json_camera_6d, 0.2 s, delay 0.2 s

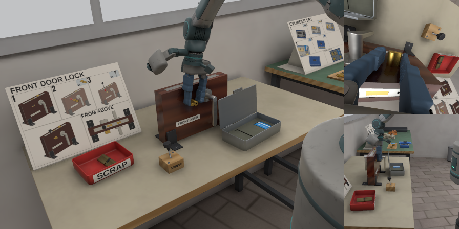R 59 -47 1075, -9 94 33, -84 10 -54, 39. Camera 1379, -7 -89 -44
{"arm": {"position": [0.059, -0.047, 1.075], "rotation": [0.537, 0.323, -0.779, -0.838, 0.104, -0.535], "gripper": 0.039}}

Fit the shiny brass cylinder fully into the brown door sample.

{"arm": {"position": [0.073, -0.038, 1.051], "rotation": [0.538, 0.323, -0.779, -0.838, 0.104, -0.535], "gripper": 0.039}}
